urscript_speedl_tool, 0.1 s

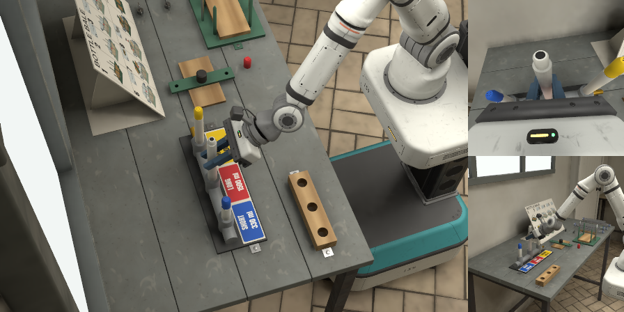R -37 1470 905, -79 59 -19, -23 0 97, 20. Base. Camera 1617, 1 85 53, 100 -1 0

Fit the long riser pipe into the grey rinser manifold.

speedl(in_tool([-0.006, -0.009, 0.008, 0.00, 0.00, 0.00]), a=5)
rq_move(147)
set_base([0.000, 0.000, 0.00])
